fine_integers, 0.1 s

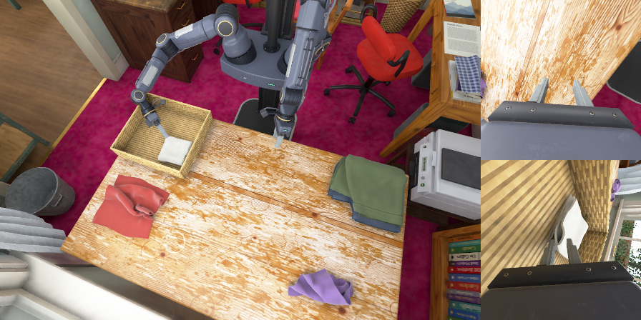R 563 -378 809, 43 68 -59, 32 49 81, 22. L 493 171 944, 33 -6 -94, -89 -35 -29, 49. Base. Camera 1000 219 1837, -38 -17 -91, -33 94 -4
56289,-37771,80914,7332,24904,12666,2225,49309,17148,94389,-24241,16943,-4682,4930,0,0,0

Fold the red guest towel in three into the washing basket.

55728,-38668,81179,7556,24797,12489,2725,49331,17139,94381,-24250,16944,-4695,4930,13,-2,1
